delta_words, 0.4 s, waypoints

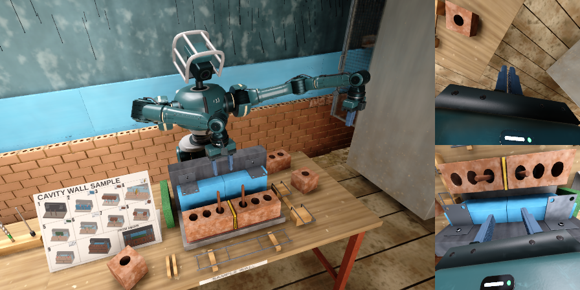R -19 563 759, 2 100 0, -92 2 -40, 56. L 583 511 994, 0 100 1, 80 0 59, 5. Base. Camera 1555, -4 51 86, 100 7 0

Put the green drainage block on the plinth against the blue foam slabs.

R left 82 up 32 away 26 ccw 31 L away 1 ccw 1 open 3 B500500500
